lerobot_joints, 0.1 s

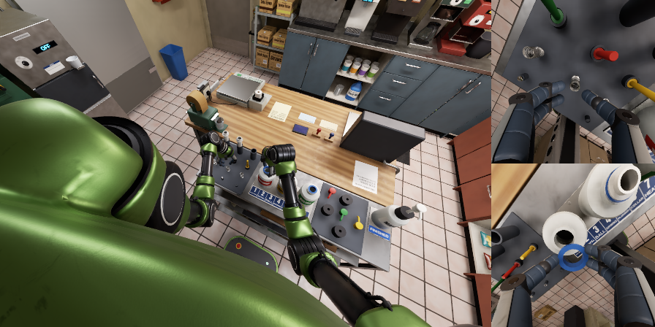R joints -38 17 93 9 -73 166, 498 127 194, -2 -3 -100, -60 -80 4, 36, tips 0 -28 145, 12 24 147, -12 26 146. L joints 29 5 91 37 -92 98, 477 373 86, -3 5 -100, 56 -83 -5, 25, tips 0 22 145, 12 -20 147, -12 -20 146. Torso joints 832. Base. Camera 93 35 933, 44 24 -86, 48 -88 0
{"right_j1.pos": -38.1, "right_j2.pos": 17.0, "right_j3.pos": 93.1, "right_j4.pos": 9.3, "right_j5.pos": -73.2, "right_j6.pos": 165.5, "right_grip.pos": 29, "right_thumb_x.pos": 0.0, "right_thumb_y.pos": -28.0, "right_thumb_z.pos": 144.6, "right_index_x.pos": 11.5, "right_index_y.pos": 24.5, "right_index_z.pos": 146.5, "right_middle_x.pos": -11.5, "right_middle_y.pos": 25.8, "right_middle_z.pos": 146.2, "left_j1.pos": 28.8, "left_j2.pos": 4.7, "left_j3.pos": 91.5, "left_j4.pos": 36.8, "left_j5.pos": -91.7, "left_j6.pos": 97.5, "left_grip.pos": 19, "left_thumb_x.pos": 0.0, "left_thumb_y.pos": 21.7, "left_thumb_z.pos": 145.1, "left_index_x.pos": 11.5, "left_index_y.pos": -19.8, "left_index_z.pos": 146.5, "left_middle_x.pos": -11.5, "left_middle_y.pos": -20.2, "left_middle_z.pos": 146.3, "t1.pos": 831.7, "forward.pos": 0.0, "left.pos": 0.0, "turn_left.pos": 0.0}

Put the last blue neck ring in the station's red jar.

{"right_j1.pos": -39.3, "right_j2.pos": 16.7, "right_j3.pos": 91.6, "right_j4.pos": 9.1, "right_j5.pos": -71.1, "right_j6.pos": 166.2, "right_grip.pos": 17, "right_thumb_x.pos": 0.0, "right_thumb_y.pos": -11.6, "right_thumb_z.pos": 139.8, "right_index_x.pos": 11.5, "right_index_y.pos": 9.7, "right_index_z.pos": 141.7, "right_middle_x.pos": -11.5, "right_middle_y.pos": 11.0, "right_middle_z.pos": 142.3, "left_j1.pos": 28.8, "left_j2.pos": 4.7, "left_j3.pos": 91.5, "left_j4.pos": 36.8, "left_j5.pos": -91.7, "left_j6.pos": 97.6, "left_grip.pos": 19, "left_thumb_x.pos": 0.0, "left_thumb_y.pos": 22.3, "left_thumb_z.pos": 144.9, "left_index_x.pos": 11.5, "left_index_y.pos": -19.9, "left_index_z.pos": 146.4, "left_middle_x.pos": -11.5, "left_middle_y.pos": -20.0, "left_middle_z.pos": 146.3, "t1.pos": 831.7, "forward.pos": -0.1, "left.pos": 0.1, "turn_left.pos": 0.0}
